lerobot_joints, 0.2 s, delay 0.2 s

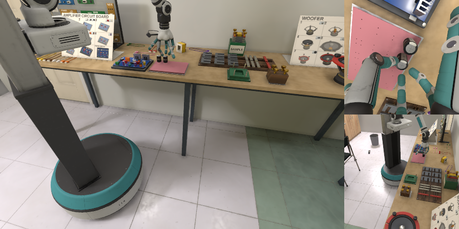R joints 3 49 94 0 37 -7, 630 -30 852, 0 0 -100, 100 7 0, 32, tips 0 -24 146, 113 -37 129, 14 19 147, -14 20 146, -112 -37 130. Torso joints 734. Base. Camera -81 -889 1239, 52 58 -63, 74 -67 -1
{"j1.pos": 3.0, "j2.pos": 49.2, "j3.pos": 93.6, "j4.pos": -0.1, "j5.pos": 37.2, "j6.pos": -7.0, "grip.pos": 20, "thumb_x.pos": 0.0, "thumb_y.pos": -23.9, "thumb_z.pos": 146.3, "index_x.pos": 112.8, "index_y.pos": -36.9, "index_z.pos": 129.0, "middle_x.pos": 14.5, "middle_y.pos": 19.4, "middle_z.pos": 146.7, "ring_x.pos": -14.3, "ring_y.pos": 19.5, "ring_z.pos": 146.5, "little_x.pos": -111.6, "little_y.pos": -36.6, "little_z.pos": 130.2, "t1.pos": 734.3, "forward.pos": 0.0, "left.pos": 0.0, "turn_left.pos": 0.0}

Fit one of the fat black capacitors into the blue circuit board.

{"j1.pos": 3.0, "j2.pos": 50.1, "j3.pos": 93.2, "j4.pos": -0.2, "j5.pos": 36.5, "j6.pos": -7.0, "grip.pos": 21, "thumb_x.pos": 0.0, "thumb_y.pos": -24.0, "thumb_z.pos": 146.3, "index_x.pos": 112.5, "index_y.pos": -36.6, "index_z.pos": 129.8, "middle_x.pos": 14.6, "middle_y.pos": 19.4, "middle_z.pos": 146.7, "ring_x.pos": -14.4, "ring_y.pos": 19.5, "ring_z.pos": 146.5, "little_x.pos": -112.9, "little_y.pos": -37.1, "little_z.pos": 128.8, "t1.pos": 734.3, "forward.pos": 0.0, "left.pos": 0.0, "turn_left.pos": 0.0}
